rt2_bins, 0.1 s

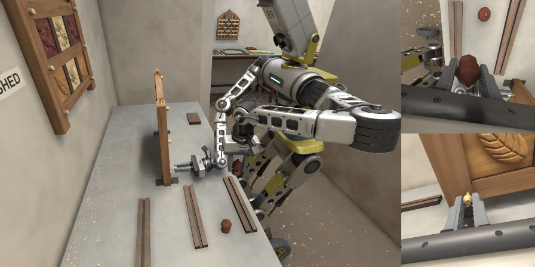R 543 51 59, 100 0 0, 0 -100 -1, 16. L 355 270 223, 0 0 -100, 99 -17 0, 37. Base. Camera 602 776 695, -19 -83 -53, -98 20 3

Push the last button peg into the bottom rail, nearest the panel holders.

0 127 129 127 128 128 128 187 128 128 128 128 128 128 191 128 128 128
